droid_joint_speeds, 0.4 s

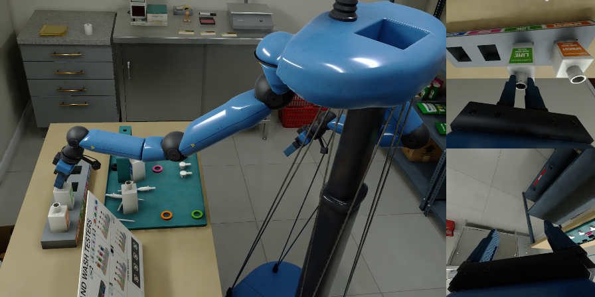R joints -4 -60 143 -3 -52 5, 211 -215 129, 52 0 -85, 0 100 0, 94. L joints 35 44 51 1 -70 -1, 643 612 155, 34 23 -91, -56 83 0, 23. Torso joints 793. Base. Camera -500 1137 1160, 51 -63 -58, -74 -67 7

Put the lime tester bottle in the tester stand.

[0.00, 0.00, 0.00, 0.00, 0.00, 0.00, 0.00, 0.00, 0.01, -0.10, 0.00, 0.09, 0.00, 1.00, 0.000, 0.000, 0.000, 0.000]
